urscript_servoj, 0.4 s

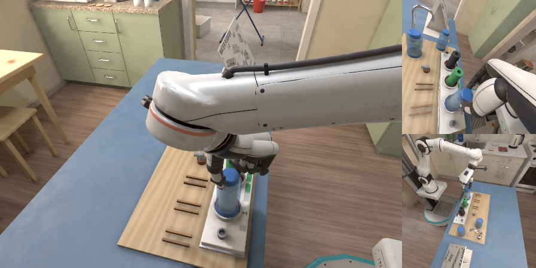R joints -8 20 82 -72 124 86, 582 -50 182, 2 0 -100, -51 -86 -1, 20, tips 21 38 177, 22 95 178, 10 64 89, -14 61 79, -31 59 72. Torso joints 366. Base. Camera 543 294 606, 22 -72 -66, -96 -28 -2
servoj([-0.1326, 0.3576, 1.4294, -1.2625, 2.1697, 1.4923])
rq_move(217)
set_thumb([0.021, 0.038, 0.177])
set_index([0.022, 0.095, 0.178])
set_middle([0.010, 0.064, 0.089])
set_ring([-0.014, 0.061, 0.079])
set_little([-0.031, 0.059, 0.072])
set_torso([0.366])
set_base([0.000, 0.000, 0.0000])

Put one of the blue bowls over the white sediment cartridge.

servoj([-0.0734, 0.4955, 1.2370, -1.3599, 2.5315, 1.5342])
rq_move(245)
set_thumb([0.022, 0.050, 0.174])
set_index([0.023, 0.087, 0.176])
set_middle([0.010, 0.063, 0.090])
set_ring([-0.014, 0.062, 0.079])
